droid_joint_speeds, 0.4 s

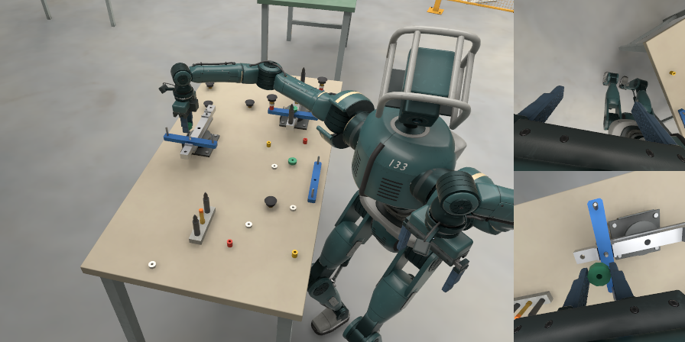R joints 112 78 -105 64 91 -98 -149, 411 -624 171, 0 0 -100, -72 -70 0, 33. L joints 3 123 31 119 -45 99 -139, 289 300 344, 0 0 -100, 0 -100 0, 110. Torso joints 398. Base. Camera 858 548 1065, -40 -63 -67, -85 53 1

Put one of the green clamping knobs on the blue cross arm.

[-0.02, 0.03, 0.01, -0.07, -0.01, 0.02, 0.00, 1.00, 0.00, 0.00, 0.00, 0.00, 0.00, 0.00, 0.00, 0.00, 0.000, 0.000, 0.000, 0.000]
